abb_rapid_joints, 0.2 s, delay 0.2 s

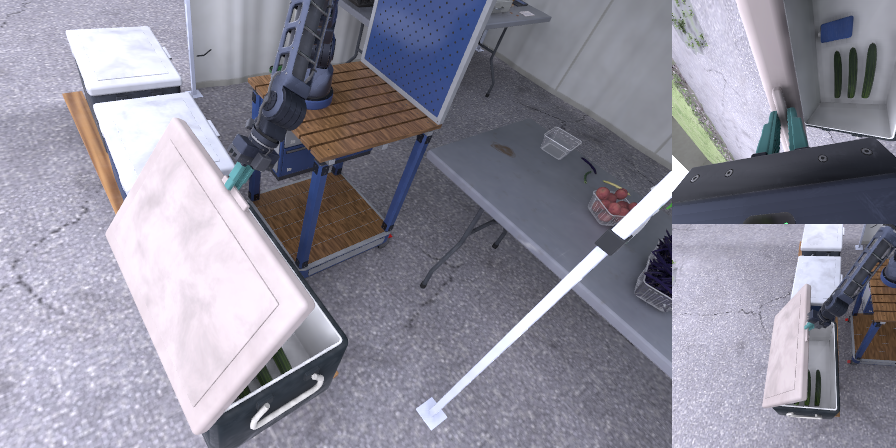R joints -55 29 -7 102 -42 32 -9, 721 466 743, 56 2 -83, -83 -1 -56, 12. Camera 1043 1151 1444, -50 -48 -72, -81 56 18
MoveAbsJ [-55.2,29.2,-7.1,101.8,-42.0,32.0,-8.6], vmax, fine, tool0;
g_MoveTo 11.9;

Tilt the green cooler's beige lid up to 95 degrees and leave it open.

MoveAbsJ [-32.4,32.8,10.8,88.4,-23.1,33.2,-37.3], vmax, fine, tool0;
g_MoveTo 0.0;
